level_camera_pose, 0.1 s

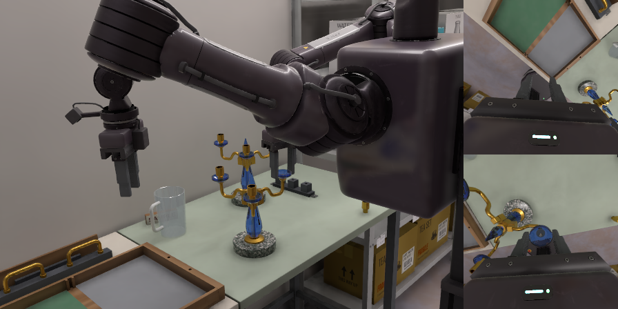R 113 441 1204, -3 100 -1, 82 3 57, 47. L -216 327 858, 1 100 0, 16 0 99, 35. Base. Camera 638, -2 30 95, 100 6 0
R528610551497600499582503557047 L446582465501600500516500599035 B500500500

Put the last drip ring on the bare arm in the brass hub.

R528611551497600499582504557042
